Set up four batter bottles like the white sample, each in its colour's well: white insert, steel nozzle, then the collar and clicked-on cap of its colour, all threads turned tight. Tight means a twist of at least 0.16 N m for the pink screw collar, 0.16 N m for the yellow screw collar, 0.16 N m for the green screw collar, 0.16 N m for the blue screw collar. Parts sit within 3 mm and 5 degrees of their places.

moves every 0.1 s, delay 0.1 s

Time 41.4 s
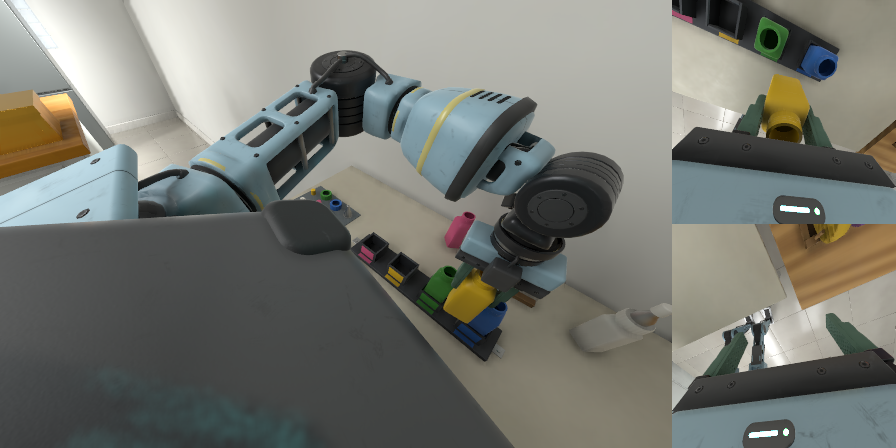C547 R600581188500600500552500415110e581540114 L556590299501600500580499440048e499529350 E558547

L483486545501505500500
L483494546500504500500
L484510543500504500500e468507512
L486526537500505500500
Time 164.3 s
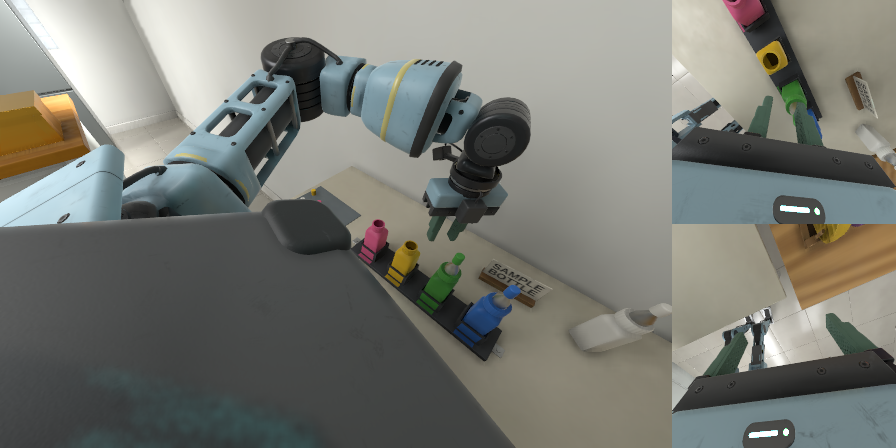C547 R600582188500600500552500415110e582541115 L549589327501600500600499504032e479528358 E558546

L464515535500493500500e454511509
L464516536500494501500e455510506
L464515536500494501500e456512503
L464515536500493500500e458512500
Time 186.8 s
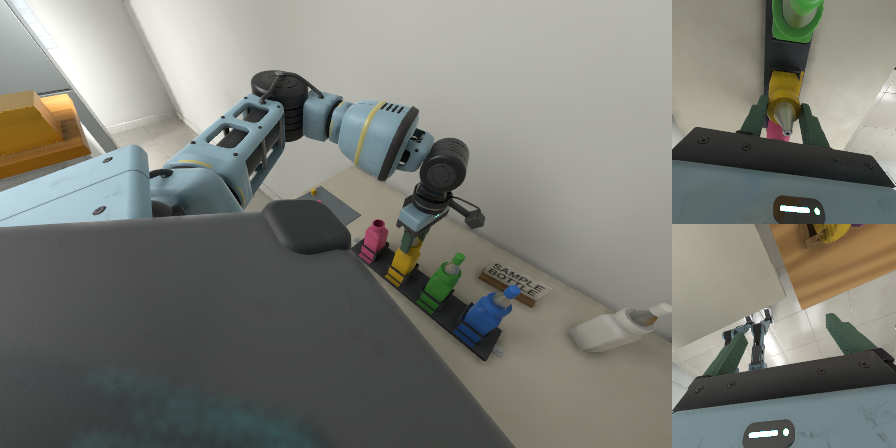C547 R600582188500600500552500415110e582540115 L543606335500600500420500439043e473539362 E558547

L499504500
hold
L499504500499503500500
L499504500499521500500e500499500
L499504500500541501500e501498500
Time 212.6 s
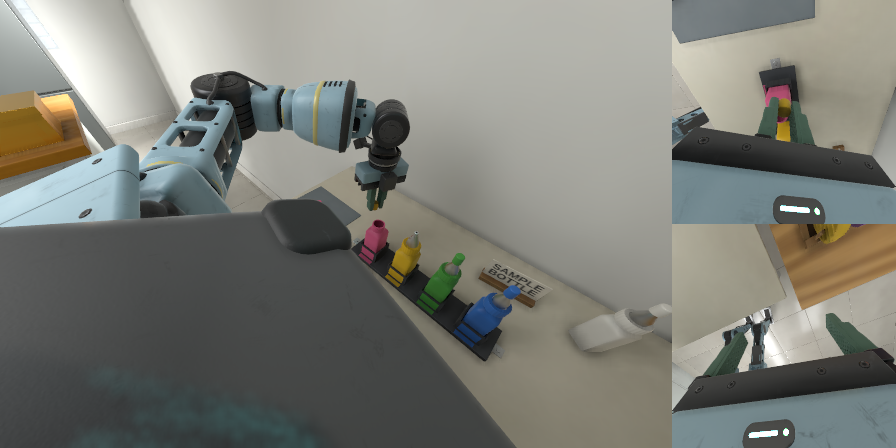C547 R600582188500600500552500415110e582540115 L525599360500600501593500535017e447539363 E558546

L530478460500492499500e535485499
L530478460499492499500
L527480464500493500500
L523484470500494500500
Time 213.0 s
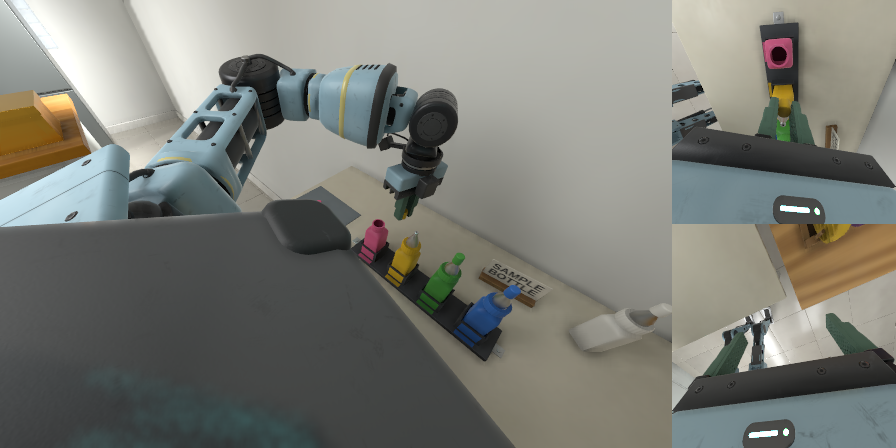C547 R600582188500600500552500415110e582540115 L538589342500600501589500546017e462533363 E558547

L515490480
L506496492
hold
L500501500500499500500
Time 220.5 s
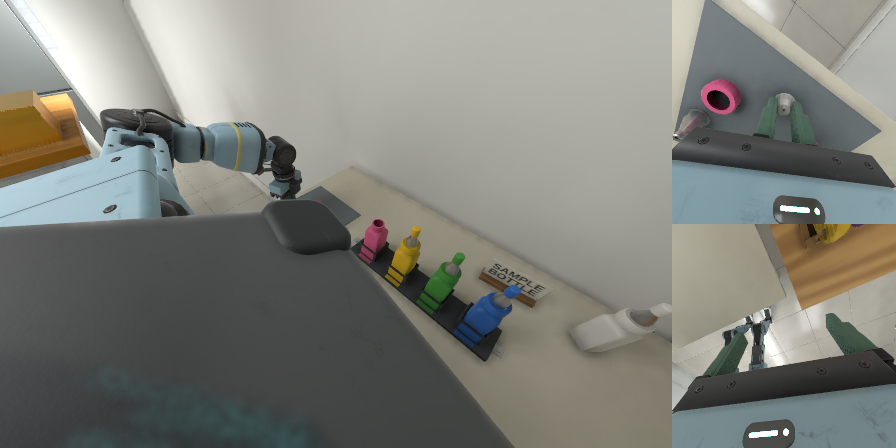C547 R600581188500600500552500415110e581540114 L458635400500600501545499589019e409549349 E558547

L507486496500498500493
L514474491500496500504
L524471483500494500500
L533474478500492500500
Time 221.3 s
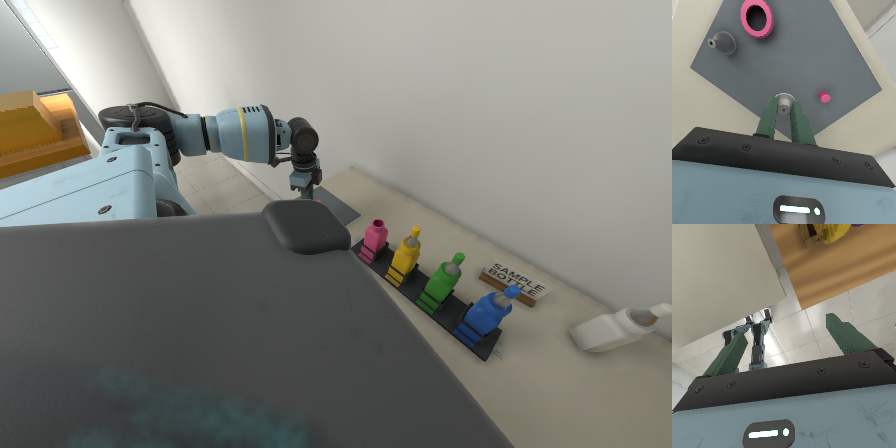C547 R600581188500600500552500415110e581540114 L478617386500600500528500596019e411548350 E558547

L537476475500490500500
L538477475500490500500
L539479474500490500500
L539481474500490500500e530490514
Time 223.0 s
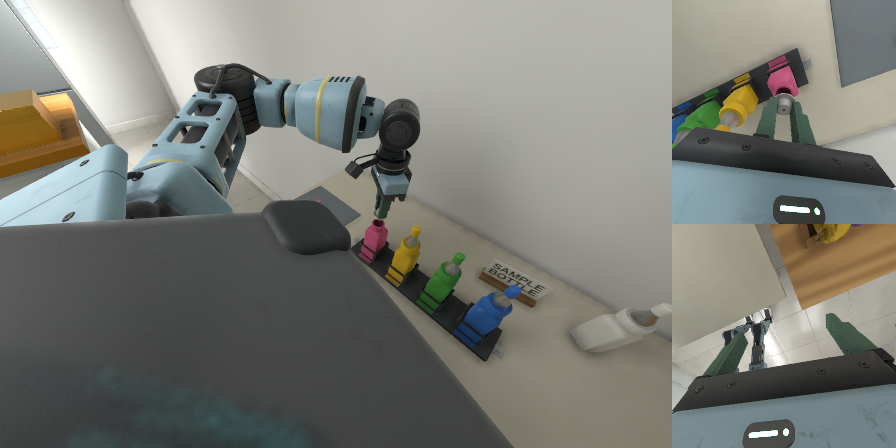C547 R600581188500600500552500415110e581540114 L526597353500600500488500599019e450536363 E558547

L500518500500484500500
L501518500500481500500
L501514500500481500500
L500510500500481499500
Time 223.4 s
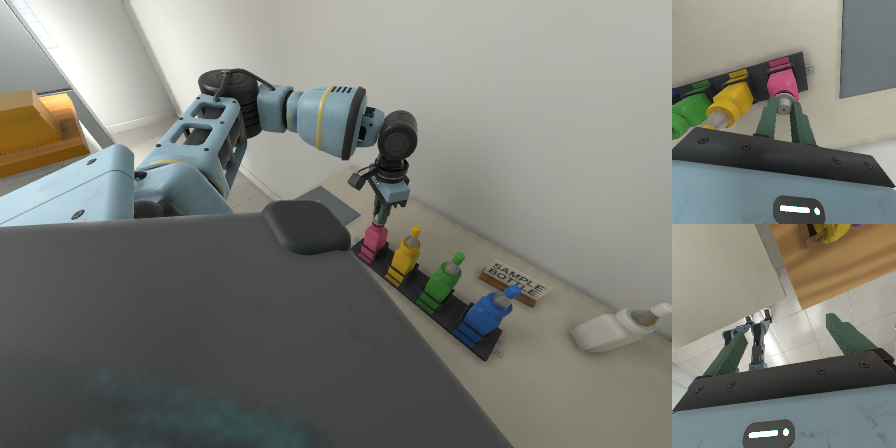C547 R600581188500600500552500415110e581540114 L526603353499600500466500594019e451539363 E558547

L499508500500481500500e500500500
L499507500500481500500e500499500
L499504500500482500500e500500500
L499503500500489501500
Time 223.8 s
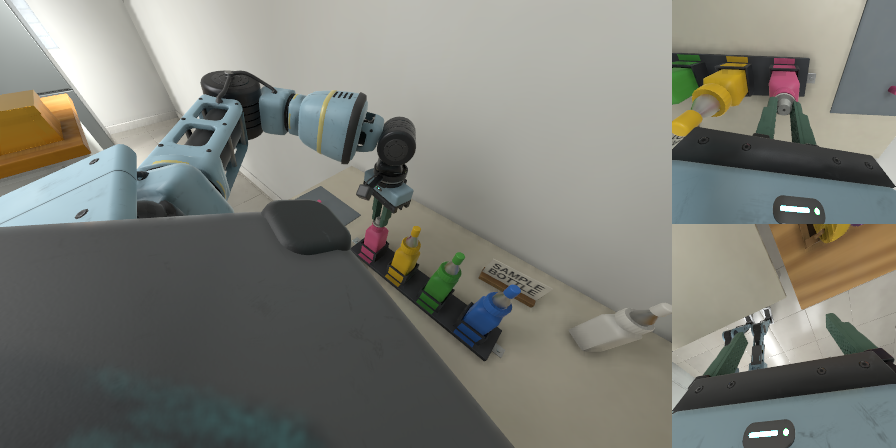C547 R600581188500600500552500415110e581540115 L526605353500600500444500583020e451539363 E558546

L499503500500496501500
hold
hold
L499503500499500500513
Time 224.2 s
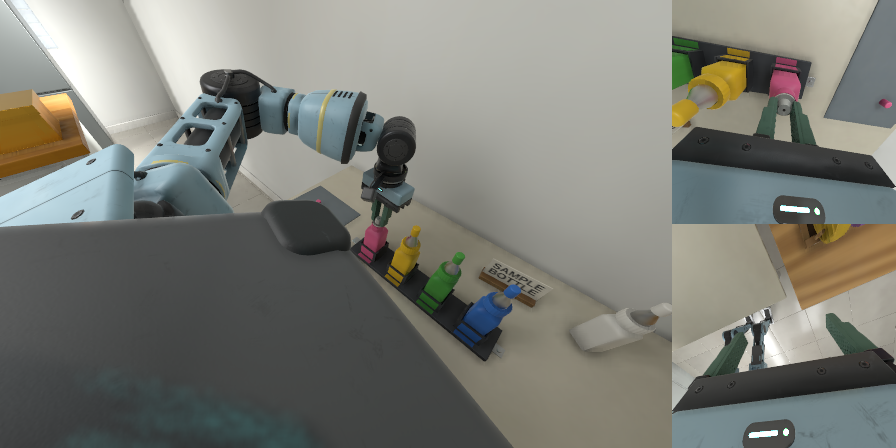C547 R600581188500600500552500415110e581540114 L526604353500600500436499577019e451538363 E558547

hold
hold
L500502500
L498494500500499501506
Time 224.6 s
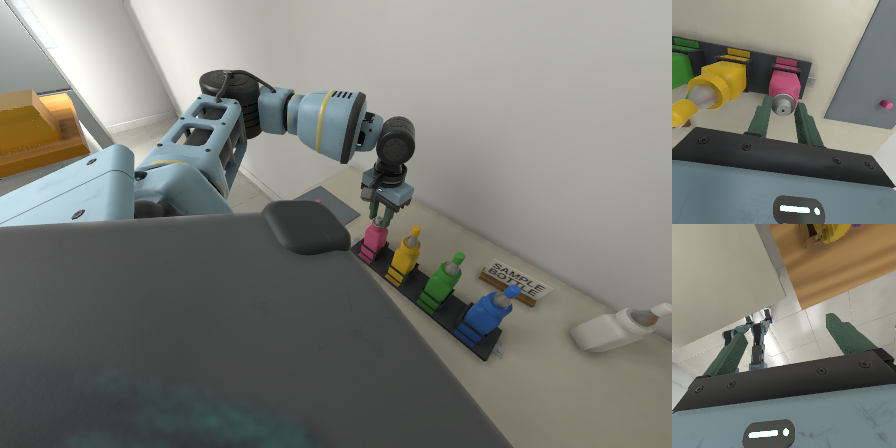C547 R600581188500600500552500415110e581540114 L526605353500600500436500576032e451538363 E558547

L493480501500496501500
L482478504500494500500
L466494506500493500500
L455510507500493500500
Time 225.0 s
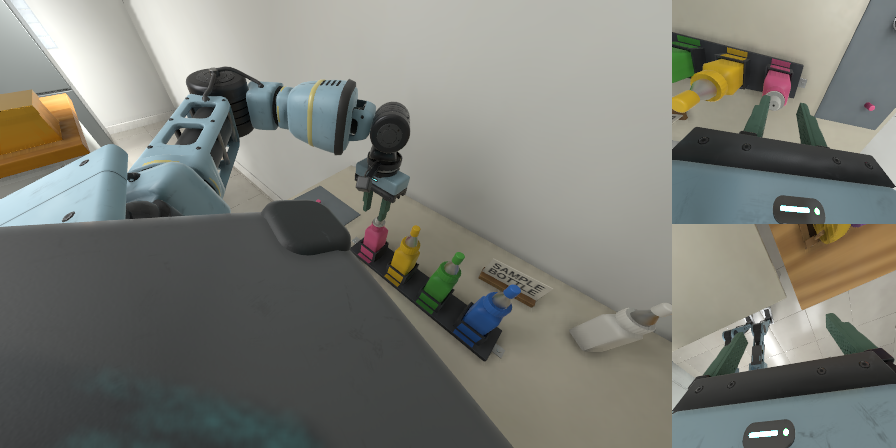C547 R600581188500600500552500415110e581540114 L520598354500600500431500572038e446538363 E558547

L452517508500492500500
L453518508500492500500
L454518508500492500500
L454519508500493500500
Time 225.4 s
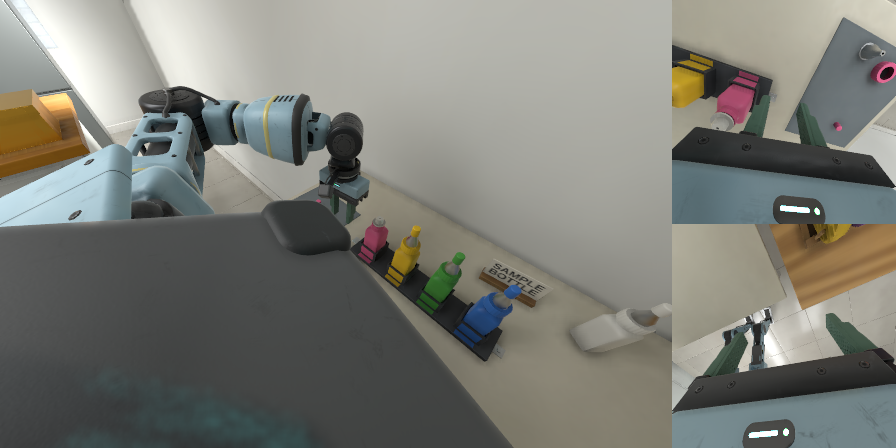C547 R600581188500600500552500415110e581540114 L500605358500600500422500563038e426544358 E558547

L453519508500493501500
L453518508500492501500
Re499500500 L454518508500492500500e462511471
L454518508500492500500e465511469
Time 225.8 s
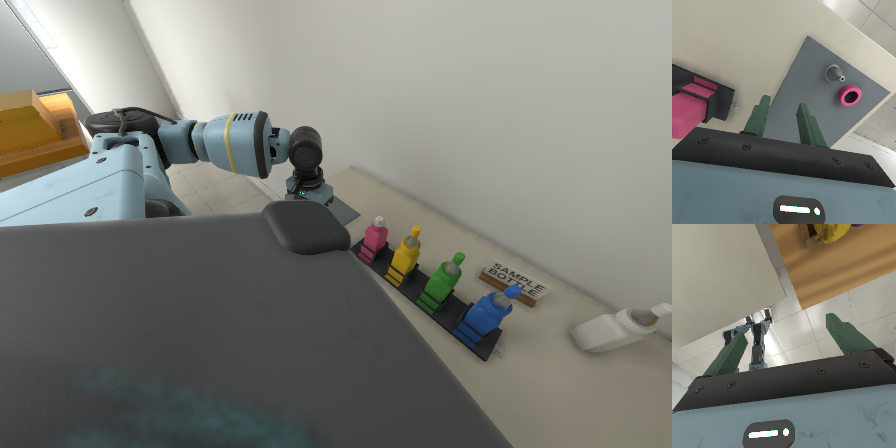C547 R600581188500600500552500415110e581540114 L476615362500600500415500552038e402550344 E558547

L454518508500492500500e467509468
L458517507500493501500e474506472
L466514506500495501500
L478509504501497500500
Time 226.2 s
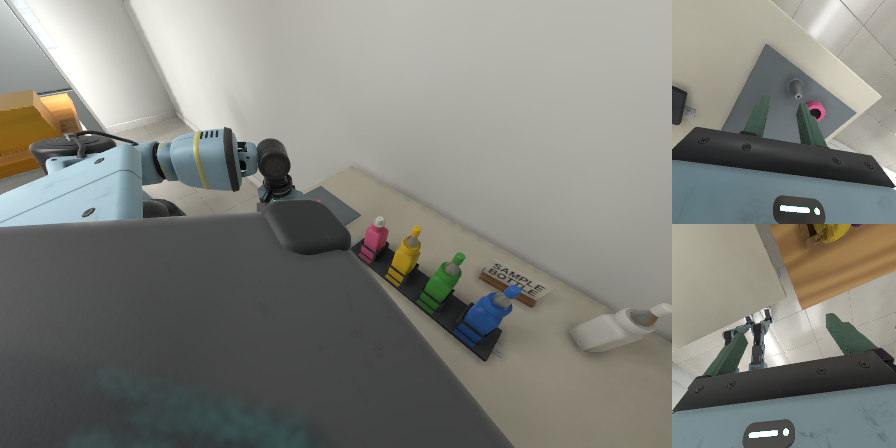C547 R600581188500600500552500415110e581540114 L459623365500600499410500543038e391553332 E558547

L491504501500498500500
hold
hold
hold
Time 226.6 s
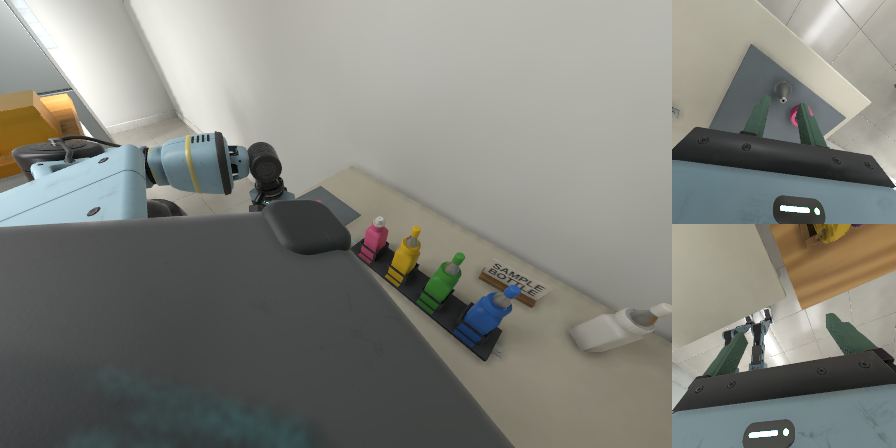C547 R600581188500600500552500415110e581540114 L456624365500600499409500542038e390553330 E558547

L500515500
L500531500e505501507
L500534501e506503508
L500527501
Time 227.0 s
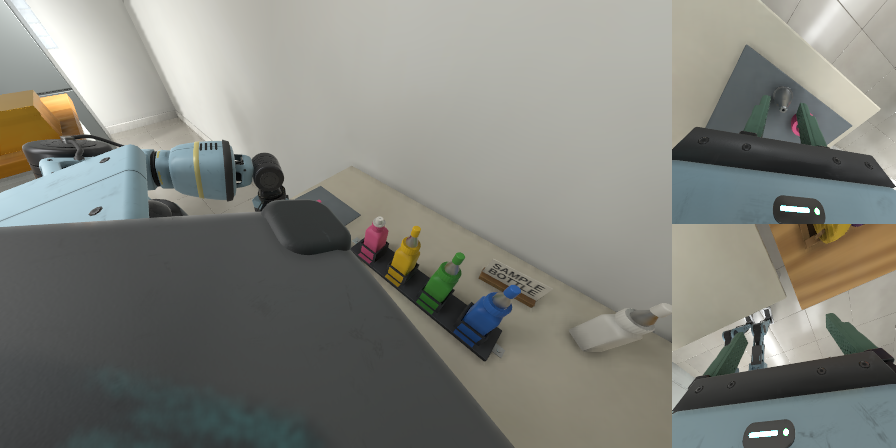C547 R600581188500600500552500415110e581540114 L456632365499600499409500541038e391553332 E558546

L500515500
L500505499
hold
hold
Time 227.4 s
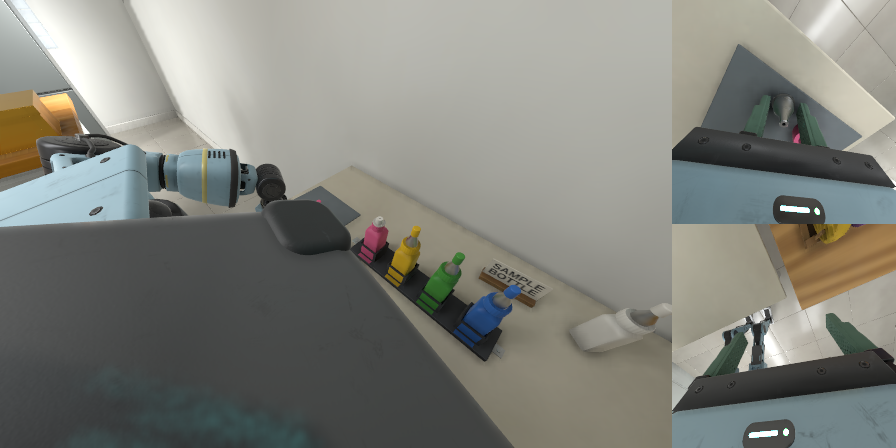C547 R600581188500600500552500415110e581540114 L456638365500600499409500542038e393554334 E558547

L500500501500500500481
hold
L500500500
hold
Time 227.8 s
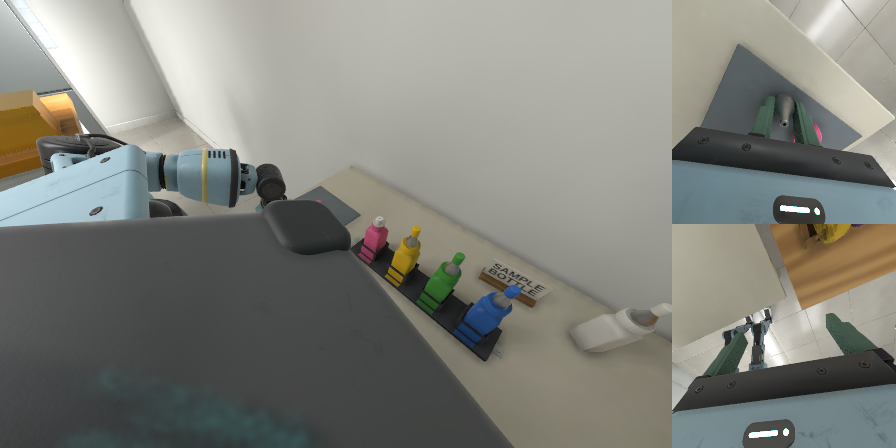C547 R600581188500600500552500415110e581540114 L456638365500600499409500542026e393554334 E558547

L501497499
L507485499500499500500
L516472498501497500490
L528468495500495500500
L538469493500493500500e519499520
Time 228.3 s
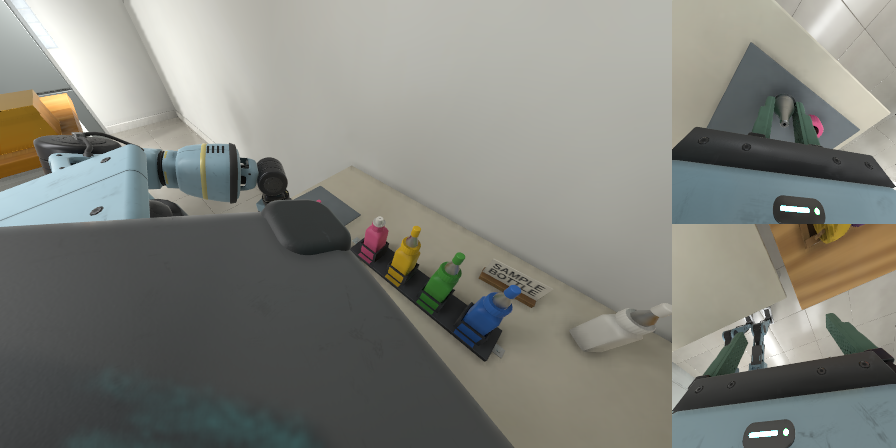C547 R600581188500600500552500415110e581540114 L460631365500600500408500540026e393553334 E558547

L542470493500492500500e526498525
L542469493500492500500e528494526
L542470493500491500500
L543470493500491500500
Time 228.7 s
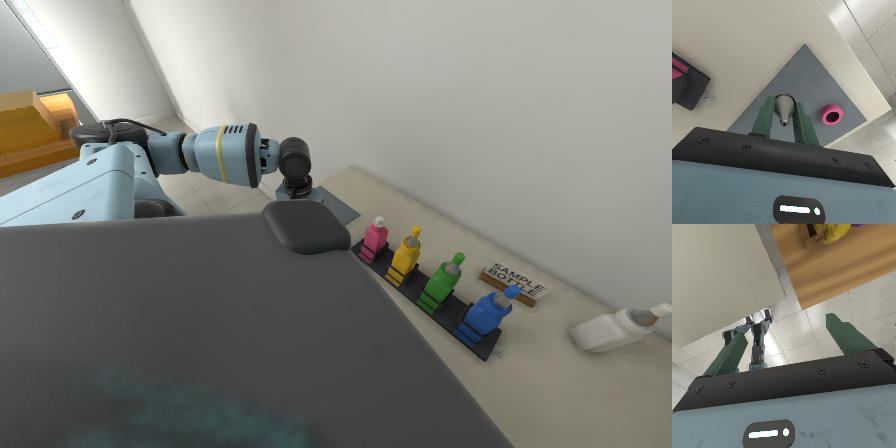C547 R600581188500600500552500415110e581540114 L477618362500600500404500529026e403551344 E558546

L543471493500492500500
L544474492500492500500
L546477492500492499500
L548480492500492499500e546479519
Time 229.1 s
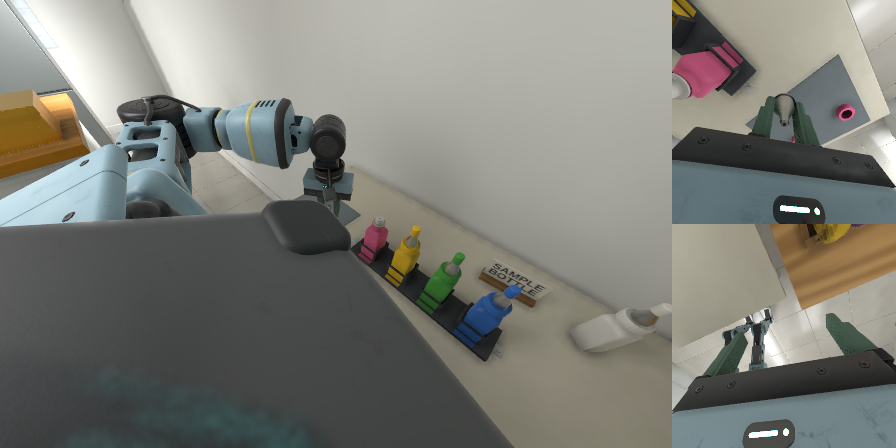C547 R600581188500600500552500415110e581540114 L498603358499600500401499515026e425544357 E558547

L549484491500492500500e549478515
L548487492500492500500
L541492492500493500500
L531495494500495499500
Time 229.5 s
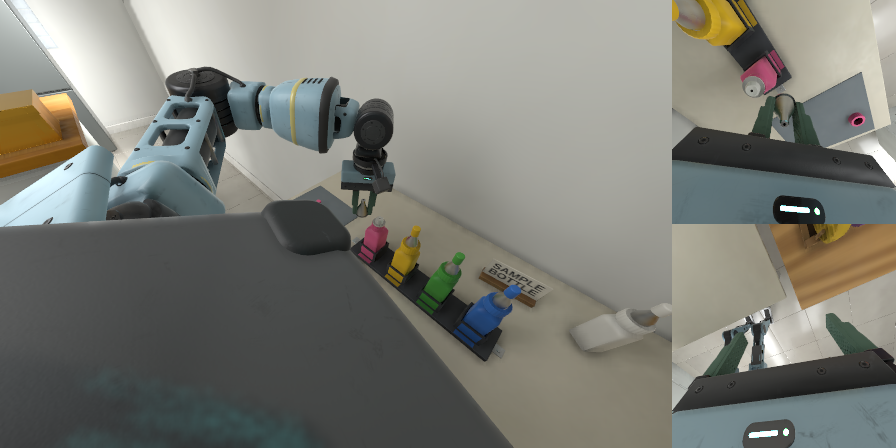C547 R600581188500600500552500415110e581540114 L517597354499600500400499504026e441537362 E558547

L517498497
hold
hold
hold
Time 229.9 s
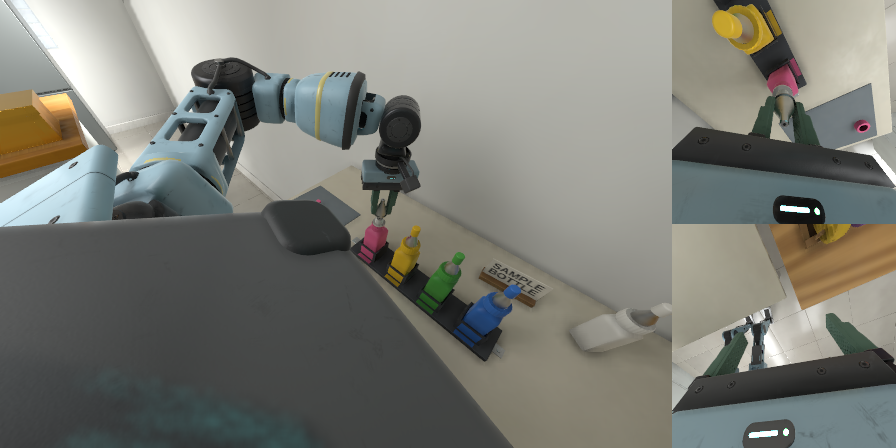C547 R600581188500600500552500415110e581540114 L526596353500600499400500499026e450534363 E558547

hold
hold
L501506501500494500500
L502512501500488500500
L501514501500486500500
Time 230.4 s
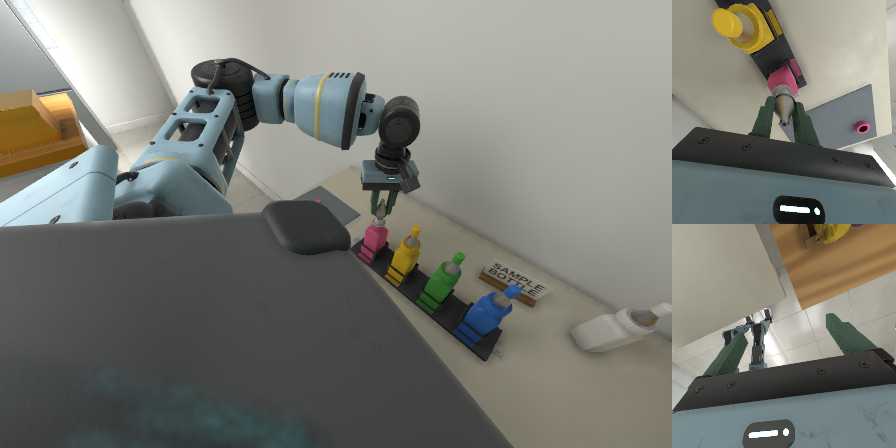C547 R600581188500600500552500415110e581540114 L526597353500600499400500496026e450535363 E558547

L500512500501486500500
L500511500501486500500
L500509500500486500500
L500506500500485500500
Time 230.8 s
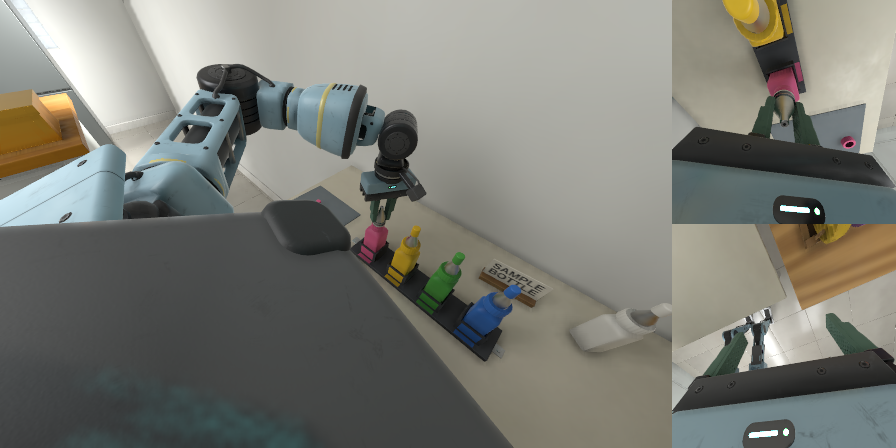C547 R600581188500600500552500415110e581540114 L526602353500600500403500475026e451536363 E558547

L500504500500486500500
L500503500500492500500
hold
hold
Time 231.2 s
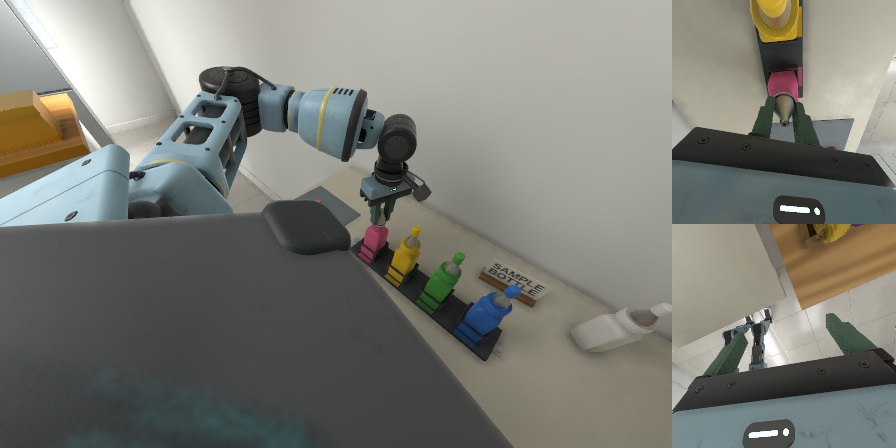C547 R600581188500600500552500415110e581540115 L526603353500600500410500457026e451537363 E558547

L499503501500500500512
hold
hold
hold
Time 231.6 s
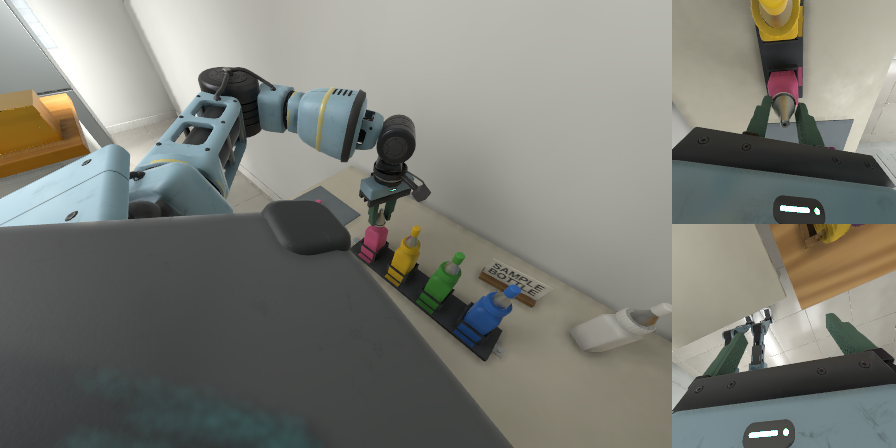C547 R600581188500600500552500415110e581540114 L526604353500600500410500457038e451537363 E558547

L500496500
L497482501500499500500
L492469503500498500516e489490498
L478469508500497500500
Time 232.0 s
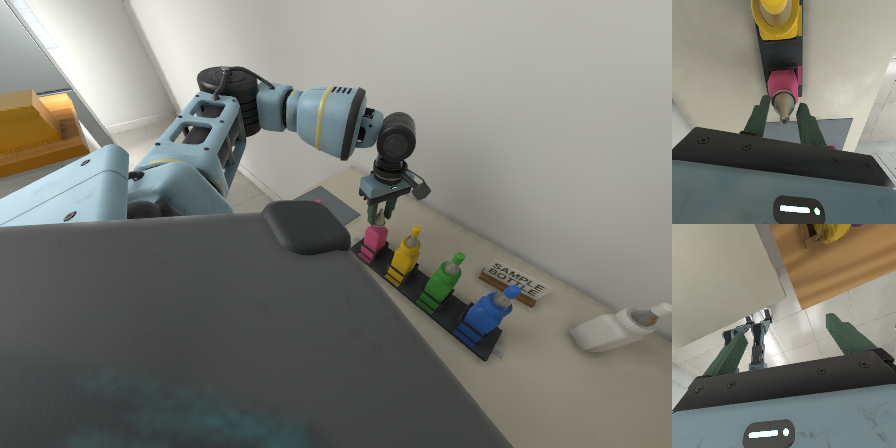C547 R600581188500600500552500415110e581540114 L525601353500600500410500456038e450537363 E558547

L463478513500497500500
L453493516500496501500
L452504517500496500500
L452512517500497500500
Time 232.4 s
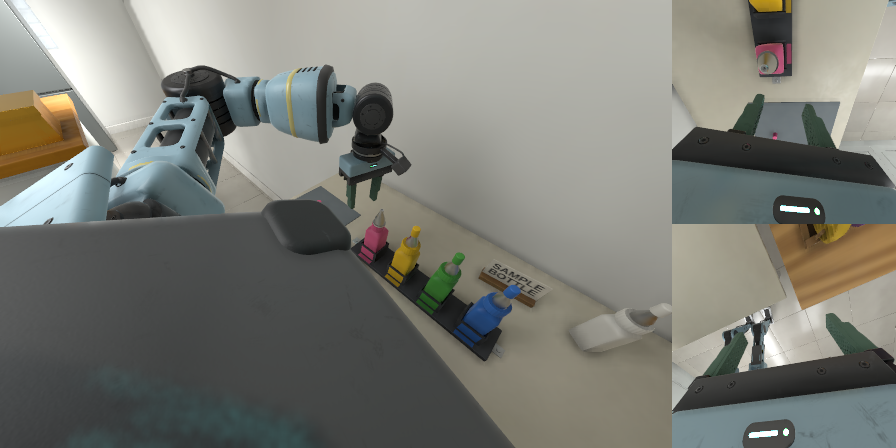C547 R600581188500600500552500415110e581540114 L511592358500600500412500452054e435538361 E558547

L452515516500497501500
L454519516500496501500
L455522516500496500500
L456525515500497500500e467519476
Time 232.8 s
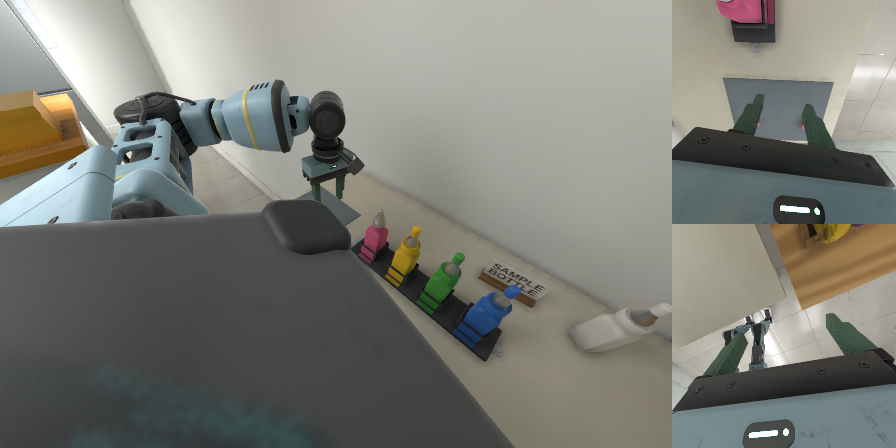C547 R600581188500600500552500415110e581540114 L488600367500600500415500447054e411548350 E558547

L457526515500497500500e470518476
L457527515500497501500e474514477
L457527515500496501500e476510477
L458527514500496500500e478509477
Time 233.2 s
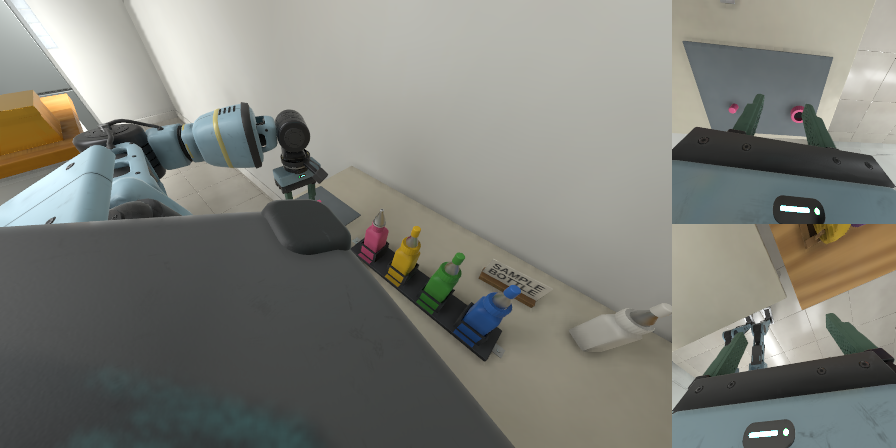C547 R600581188500600500552500415110e581540114 L471610373500600499418500443054e401554342 E558546

L459525514500497500500e482509479
L464522512500497500500
L473517510
L486509505501499501500
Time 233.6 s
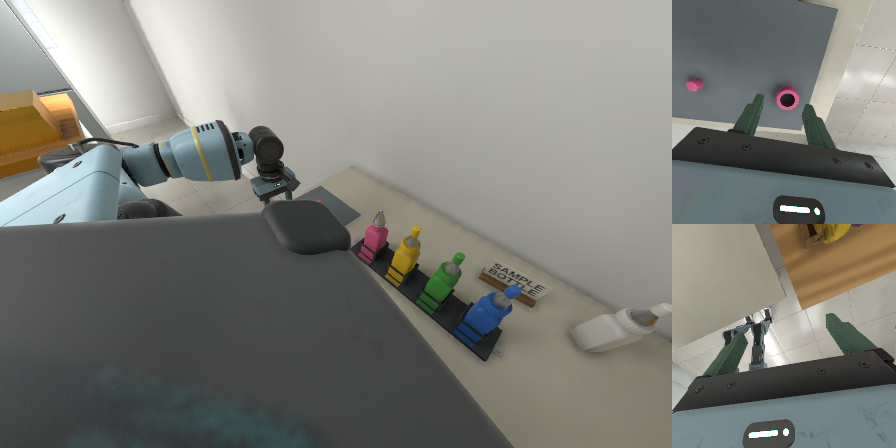C547 R600581188500600500552500415110e581540114 L454621379500600499421500439054e393557333 E558547

L496503501
L500500500
hold
hold
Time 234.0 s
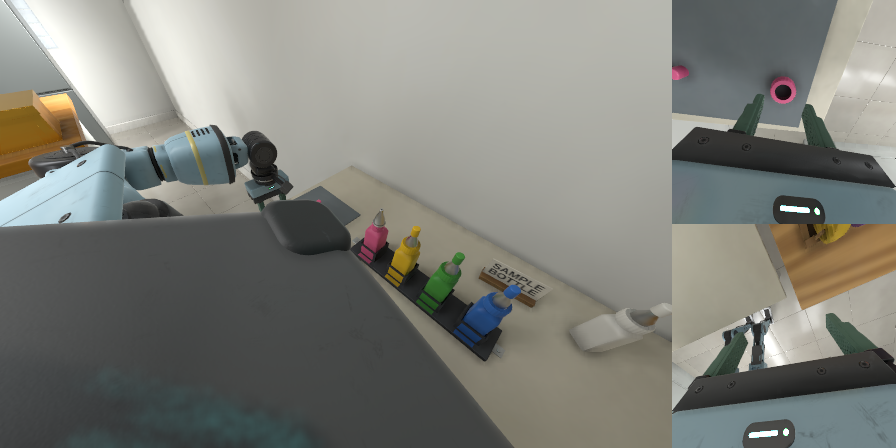C547 R600581188500600500552500415110e581540114 L450623380500600500421500438054e391557332 E558547

hold
L500516500
L500531500
L500534501e506503506
L500529500
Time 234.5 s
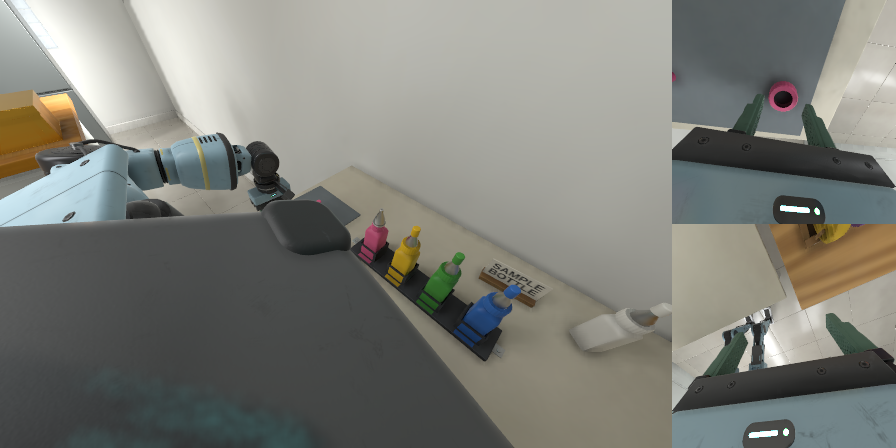C547 R600581188500600500552500415110e581540114 L450632380499600500421499438054e392557333 E558547

L500517500500500499500
hold
hold
hold
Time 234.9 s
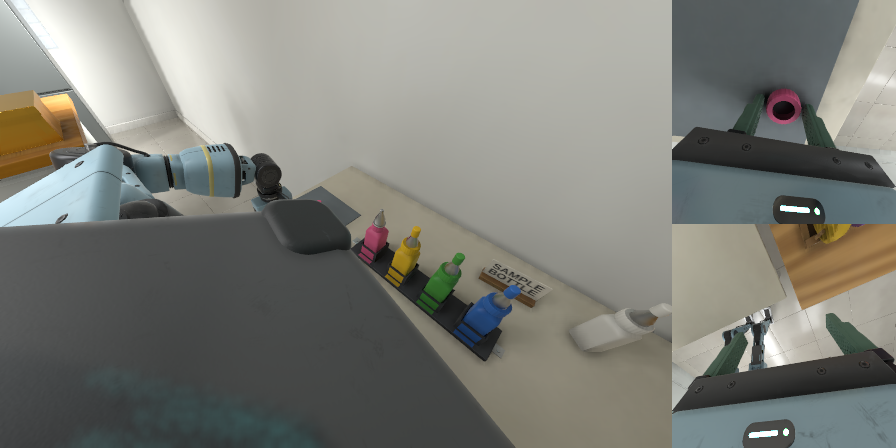C547 R600582188500600500552500415110e582540115 L450639380500600500421500438054e394558335 E558547

L500500500500500500482
hold
hold
hold
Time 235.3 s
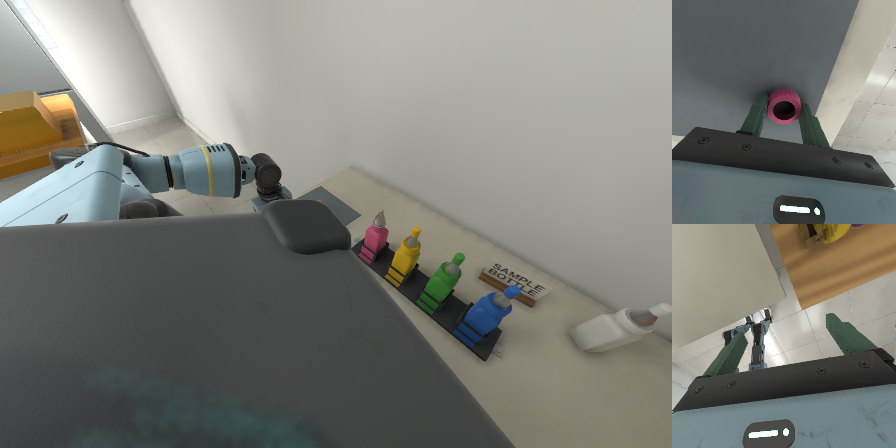C547 R600582188500600500552500415110e582540115 L450639380500600500421500438043e394558335 E558547

L501497500
L508485497
L516472494500499500490
L527468491500497500500
L537470488500496500500e512497514
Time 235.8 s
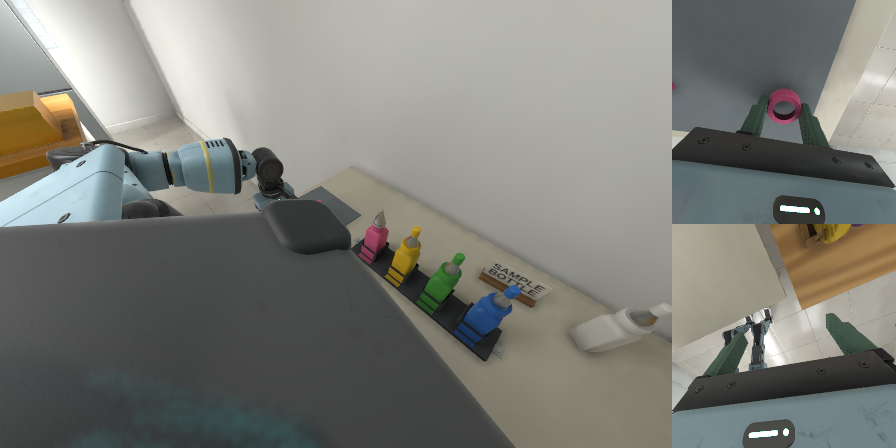C547 R600582188500600500552500415110e582540115 L455630378500600500422500437043e395556336 E558547

L542471486500496500500e518496519
L542471485500496500500e521492521
L542470485500497500500e523490522
L541471485500497500500
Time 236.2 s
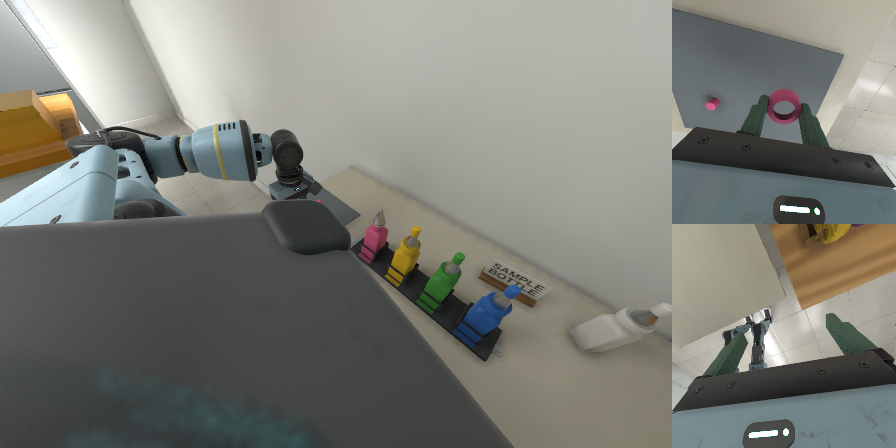C547 R600581188500600500552500415110e581540114 L471618373500600500426500433043e401554342 E558547

L541471486500496500500
L542470486500496500500
L542471485499496500500
L542471485499497500500
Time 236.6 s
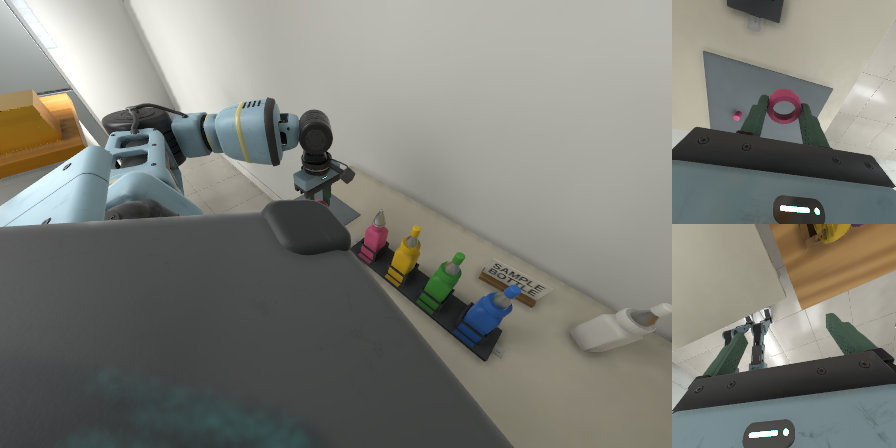C547 R600581188500600500552500415110e581540114 L489605366500600500429500429043e414548352 E558547

L542471486500497499500
L542473486500496499500e539477515
L544480484500496500500e544475513
L545487484500497500500e546477508
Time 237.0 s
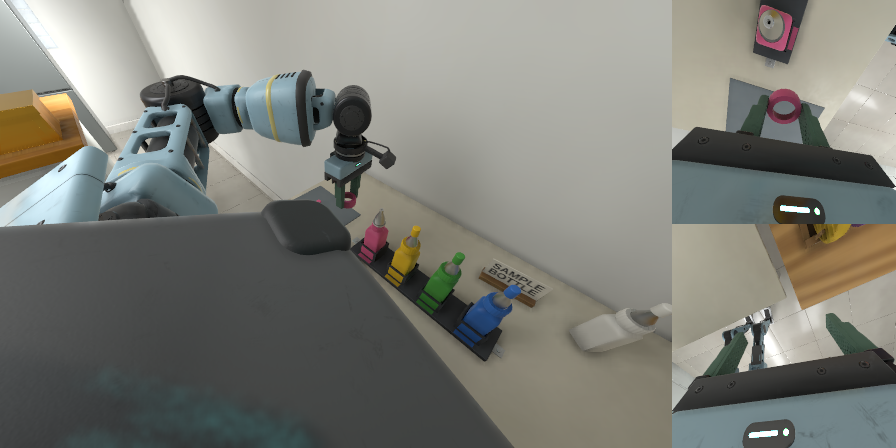C547 R600581188500600500552500415110e581540114 L507593360500600500433500425043e431539359 E558547

L540496485500497500500e541484506
L531501489e531490503
L517503494500499499500
hold
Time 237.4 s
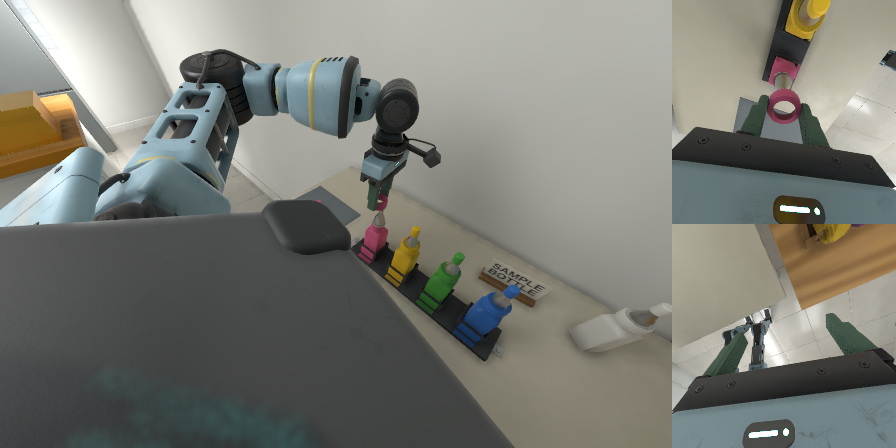C547 R600581188500600500552500415110e581540115 L525590353499600500437499423043e449531362 E558547

hold
hold
hold
hold
L500515501
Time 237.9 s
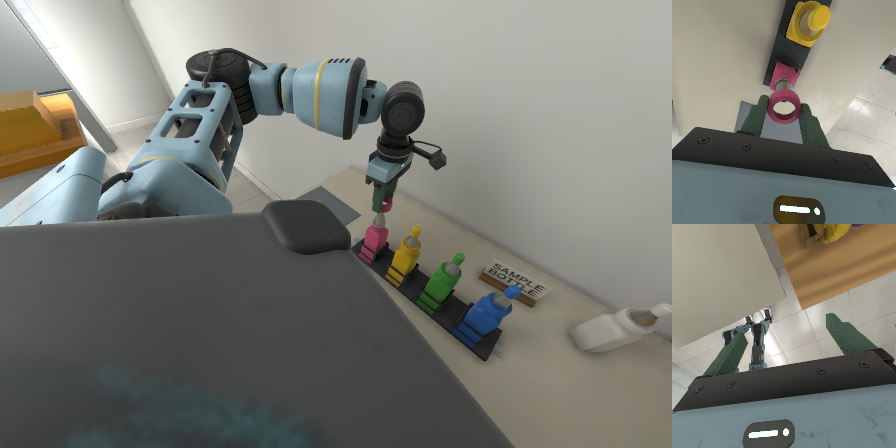C547 R600581188500600500552500415110e581540114 L526590353500600500437500422043e450531362 E558547

L500530501
L500532501
L500525500
L500520499
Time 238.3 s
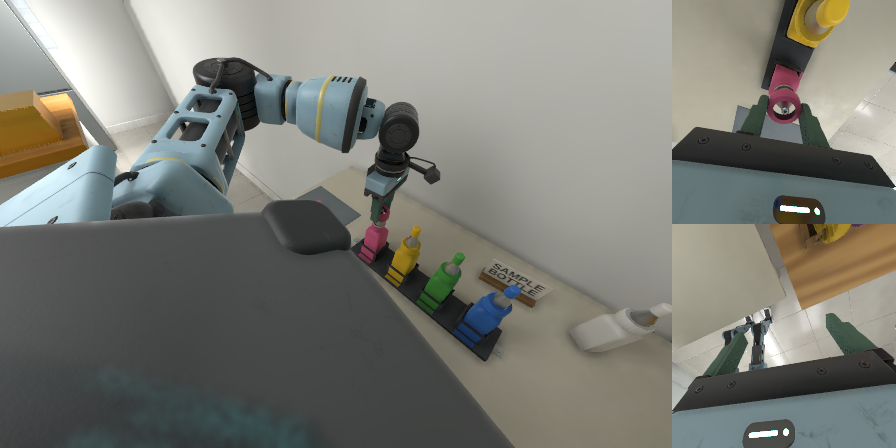C547 R600581188500600500552500415110e581540114 L526600353500600500437500422043e451534363 E558547

L500515499
L500509500
hold
hold
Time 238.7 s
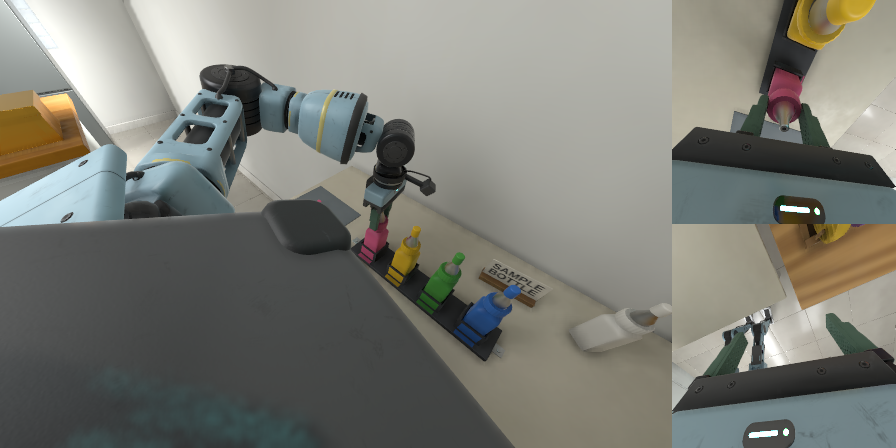C547 R600581188500600500552500415110e582540115 L526606353500600500437500422043e452537363 E558547

hold
L500503500500522500500e500498500
L500503500500543500500
L500503500500551500500
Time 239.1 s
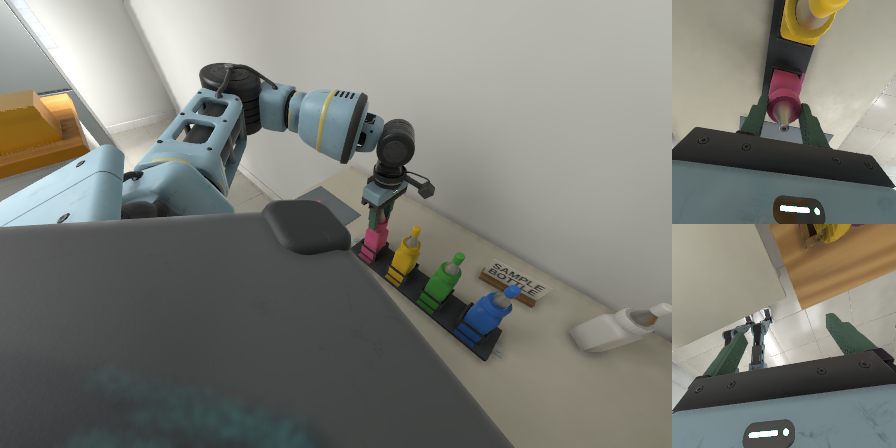C547 R600581188500600500552500415110e581540115 L526606353500600500422500438043e452536363 E558547

L499503500499552500500e499500500
L499503500499552500500
L499503500500552501500
L499503500499552501500e502500500
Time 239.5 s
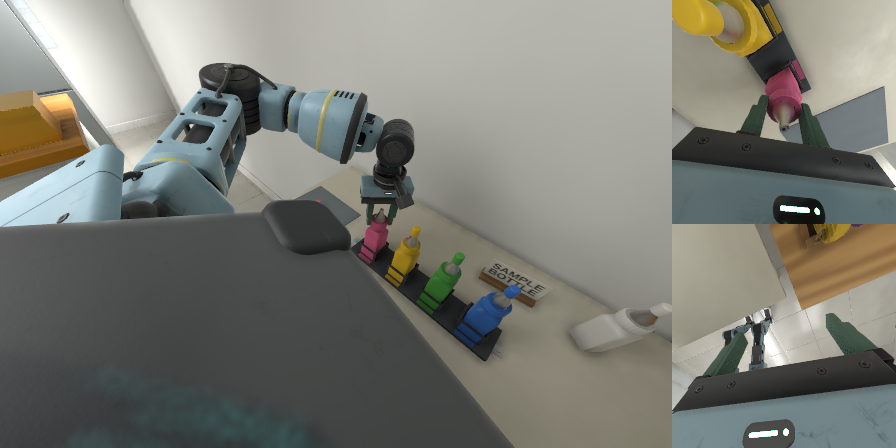C547 R600581188500600500552500415110e581540115 L526606353500600500401500510043e451536363 E558547

L499503500499552501500
L499503500500552501500
L499503500499552501500
L499503500499552501500e501499500
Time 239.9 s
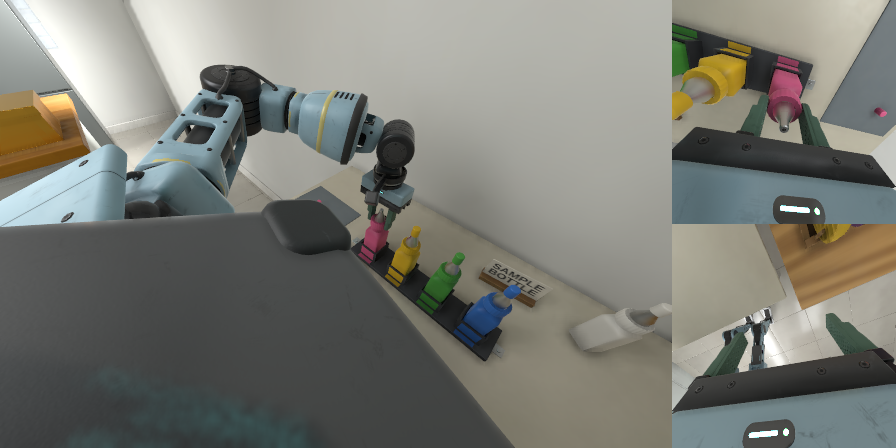C547 R600581188500600500552500415110e581540115 L526606353500600500444500583043e451537363 E558547

L499503500500552501500
L499503500500552501500
L499503500500552501500
L499503500500552501500e501499500
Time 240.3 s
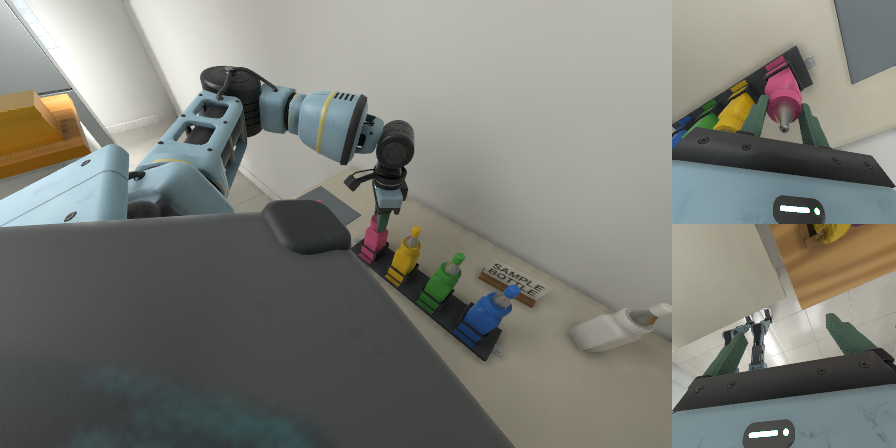C547 R600582188500600500552500415110e582540115 L527606353501600500509500600043e451537363 E558547

L499503501500552502500
L499502501500552502500
L499502501500552501500
L499502501500552501500e500499500
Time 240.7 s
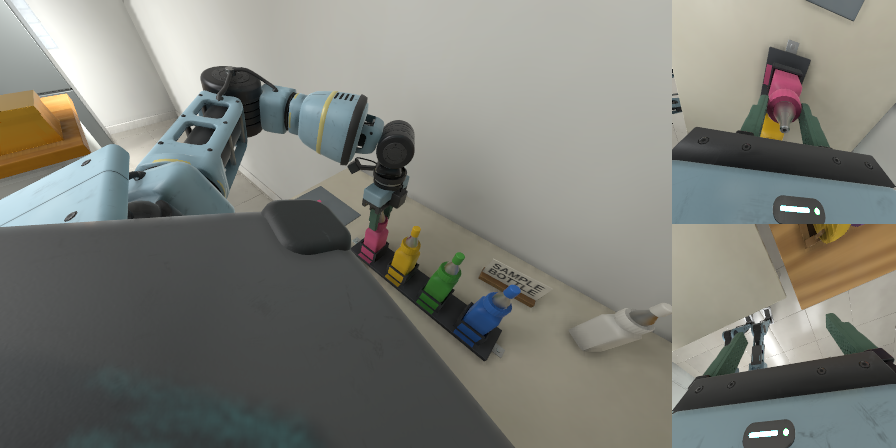C547 R600581188500600500552500415110e581540115 L526606353501600500582499557043e451538363 E558547

L499502501500552501500
L499502501500552501500
L499502501500552501500e501500500
L499502501500552501500
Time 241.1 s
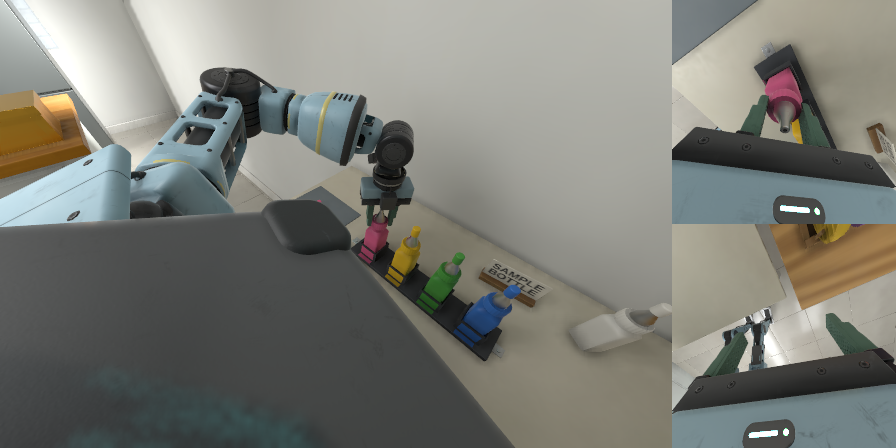C547 R600581188500600500552500415110e581540115 L526606353501600500600499493043e451538363 E558547

L499502501500552501500
L499502501500552501500e502500500
L500502501500552501500
L500502501500553501500
